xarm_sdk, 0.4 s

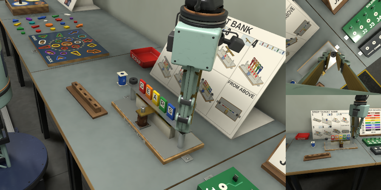R 456 -828 106, 0 0 -100, -77 -64 0, 25. Base. Camera 81 -1218 506, 45 71 -54, 86 -51 6
arm.set_servo_cartesian([455.9, -827.9, 106.5, -179.8, 0.1, -50.4])
arm.set_gripper_position(123)
base.move(0.0, 0.0, 0.0)

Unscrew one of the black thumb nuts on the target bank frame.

arm.set_servo_cartesian([456.1, -827.8, 106.5, -179.8, 0.1, -46.1])
arm.set_gripper_position(0)
base.move(0.1, -0.1, 0.0)
